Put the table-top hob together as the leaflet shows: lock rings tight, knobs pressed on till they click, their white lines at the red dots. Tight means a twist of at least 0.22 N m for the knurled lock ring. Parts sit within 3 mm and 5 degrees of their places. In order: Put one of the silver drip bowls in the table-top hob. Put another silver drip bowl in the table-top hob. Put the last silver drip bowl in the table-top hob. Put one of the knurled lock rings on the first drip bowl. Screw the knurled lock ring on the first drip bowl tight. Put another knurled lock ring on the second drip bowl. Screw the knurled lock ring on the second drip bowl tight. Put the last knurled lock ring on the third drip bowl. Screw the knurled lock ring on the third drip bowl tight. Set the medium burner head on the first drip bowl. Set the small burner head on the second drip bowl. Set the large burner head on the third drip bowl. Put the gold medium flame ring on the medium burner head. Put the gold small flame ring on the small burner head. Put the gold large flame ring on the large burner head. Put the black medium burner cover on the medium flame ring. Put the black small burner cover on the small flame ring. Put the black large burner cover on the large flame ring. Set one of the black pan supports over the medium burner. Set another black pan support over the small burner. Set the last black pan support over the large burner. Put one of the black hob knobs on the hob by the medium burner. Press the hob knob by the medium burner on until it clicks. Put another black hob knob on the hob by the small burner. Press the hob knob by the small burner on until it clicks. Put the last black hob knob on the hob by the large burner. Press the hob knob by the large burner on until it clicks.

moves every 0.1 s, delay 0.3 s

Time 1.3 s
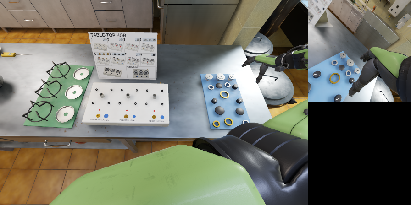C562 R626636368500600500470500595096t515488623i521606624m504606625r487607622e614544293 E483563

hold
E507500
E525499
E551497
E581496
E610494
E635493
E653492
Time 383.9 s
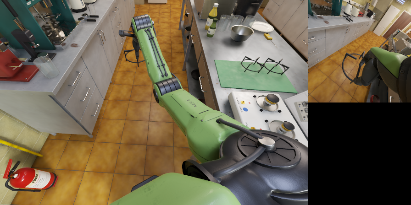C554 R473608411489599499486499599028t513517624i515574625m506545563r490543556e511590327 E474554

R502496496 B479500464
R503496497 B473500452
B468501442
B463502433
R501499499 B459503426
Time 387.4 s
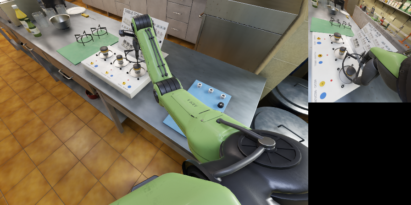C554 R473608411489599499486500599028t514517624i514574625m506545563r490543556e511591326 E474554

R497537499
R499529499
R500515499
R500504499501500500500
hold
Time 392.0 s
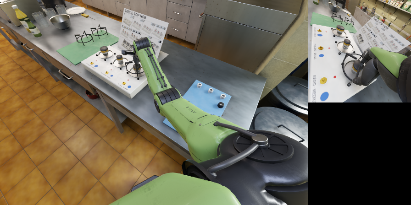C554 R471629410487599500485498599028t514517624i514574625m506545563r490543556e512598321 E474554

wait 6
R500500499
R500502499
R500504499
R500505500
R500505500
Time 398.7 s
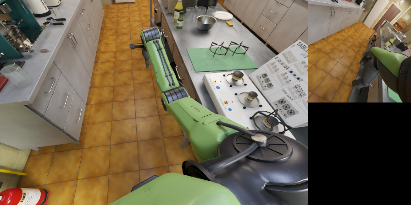C554 R486620409500600500483500598041t515509624i515585626m506544574r490540566e516599325 E474554

B514501515
R503498497 B506501505
B505501495
B512501486
B521500475
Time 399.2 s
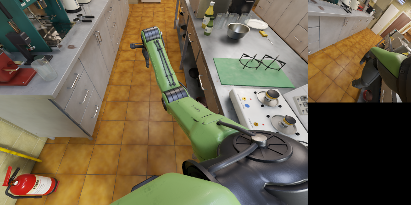C554 R487620409500600500483500598041t515509624i515585626m506544574r490540566e520599323 E474554

R498503504 B530500464
B537499454
R501501501 B544498444
R502500500 B550497435
B556497430
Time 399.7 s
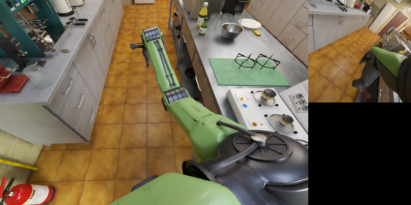C554 R487619409500600500483500599041t515509624i515585626m506544574r490540566e520599325 E474554

B561496426
B565495420
R501501501 B568494416
B570494416
B571494416
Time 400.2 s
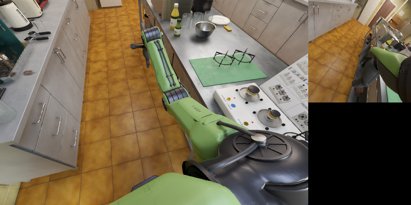C554 R487619409500600500483500599041t515509624i515585626m506544574r490540566e521599326 E474554

R501500500500500500500 B571494416
B570494418
R501500500 B569494420
B566494424
B561495430
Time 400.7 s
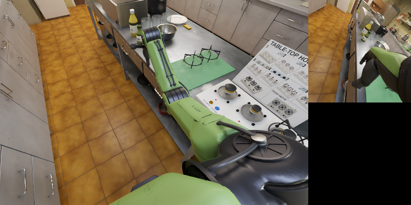C554 R487619409501600500483500599041t515509624i515585626m506544574r490540566e521599326 E474554

B556495437
B551496443
B545497450
R500499499 B538497459
R499499499 B531498466
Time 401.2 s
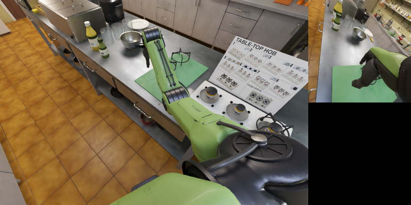C554 R487620409501600500483500599041t515509624i515585626m506544574r490540566e521599325 E474554

B523498477
B514499486
R499498498 B506499494
hold
hold
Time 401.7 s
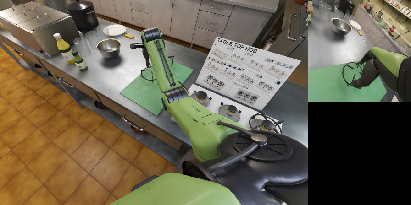C554 R487620409500600500483500599041t515509624i515585626m506544574r490540566e519599323 E474554

R501500499500500500500
hold
hold
hold
hold
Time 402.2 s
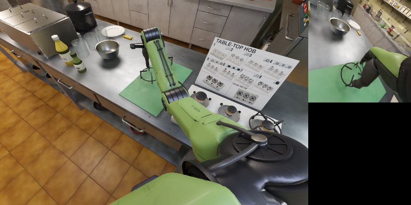C554 R486619409500600500483500599041t515509624i515585626m506544574r490540566e519599323 E474554

R500499500
hold
hold
R505509504500500499500t500499500 B500500500
R510519507501499497500
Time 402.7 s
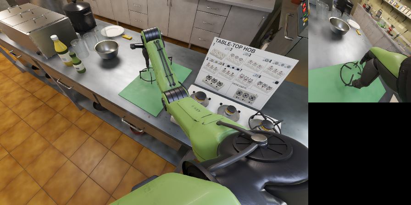C554 R486619409500600500483500599041t515509624i515585626m506544574r490540566e519599323 E474554

R512531508501498497500
R511537507501499497500
R508537505500499498500
R503530502
R501517500
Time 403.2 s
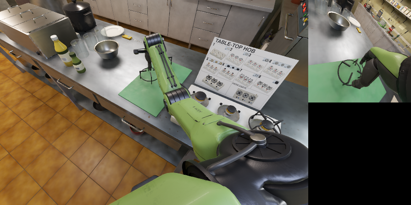C554 R491631412504600501481500598042t515508624i515585626m506544574r490540566e521601322 E474554

hold
hold
hold
hold
R499509500
R499517500500499500500
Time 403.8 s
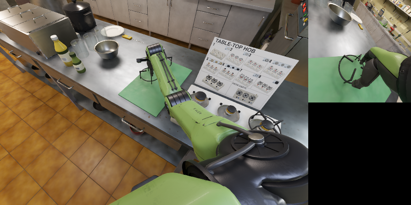C554 R492639413505600501481500598042t515508624i515585626m506544574r490540566e522602322 E474554

R499520500
R500517501
R500510500
hold
hold
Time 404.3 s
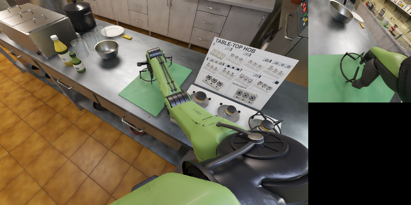C554 R492646413505600501480500598042t515508624i515585626m506544574r490540566e522603321 E474554

Rt500504500i500496500
Rt500511500i500489500
Rt500511500i500489500
Rt500510500i500488500
Rt500503499i501495499m500500499
Rt502516497i503482496m500500497r500500497
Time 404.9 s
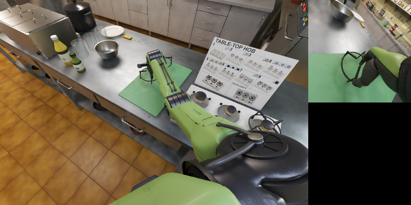C554 R492647413505600501480500598030t515515625i515577626m506544574r490540566e522603321 E474554

Rt503529493i505471491
Rt503532491i504469490m500500497r500500497
R500498500t502535490i503467489m500500497r500500497
R499486500m500500497
R499471500500501500500t503535490m500500497r500500497
R500455500i506466489m500500497r500501497
R500446500501501500500
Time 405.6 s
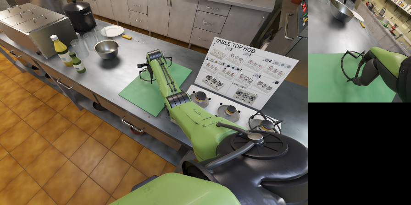C554 R492647413505600501480500598027t515517624i514574625m506544570r490541562e522603321 E474554

R500441500m500500497r500501497
R501443500500501500500
R503450503
R505460506500502500500i505466488m500501498r500501499
R505477505
